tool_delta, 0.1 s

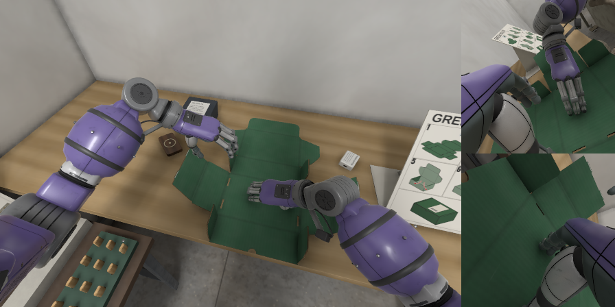R 117 559 298, 7 92 38, -97 -2 24, 96, tips 15 -12 123, 21 106 124, 4 106 125, -12 106 122. L -41 424 363, 27 96 7, -96 26 14, 73, tips 15 -4 125, 21 -90 125, 4 -94 125, -12 -93 121. Base. Camera 573, 0 76 65, 100 0 0

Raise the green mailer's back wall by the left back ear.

R505499509500501500492t506516505i502492503m500500499r500500500 L485495511494502503479t500488500i500512500m500512500r500513500
